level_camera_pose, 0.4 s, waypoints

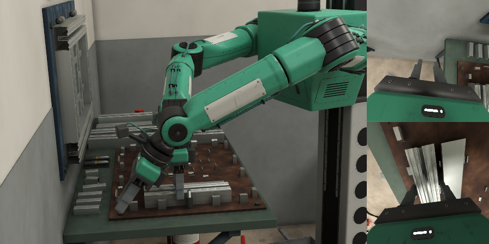R -31 528 1304, 0 100 0, -10 0 100, 62. L -150 462 1076, -58 81 -2, -3 0 100, 31. Base. Camera 563, -1 26 97, 100 4 0
R492632576500600500490500600062 L462616519442581498497500600031 B500500500

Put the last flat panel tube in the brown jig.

R488623589500600500490500600062 L463616519
